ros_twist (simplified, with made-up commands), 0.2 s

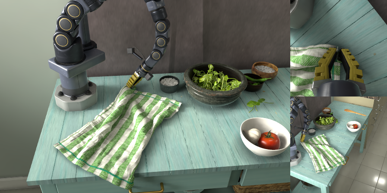R 122 193 29, -47 -36 -80, -12 93 -35, 1. Camera 792 -528 669, -52 62 -58, 77 64 0

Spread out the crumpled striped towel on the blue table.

twist: {linear: {x: -0.014, y: -0.002, z: -0.020}, angular: {x: 0.01, y: 0.00, z: 0.02}}
gripper: {position: 0.026}
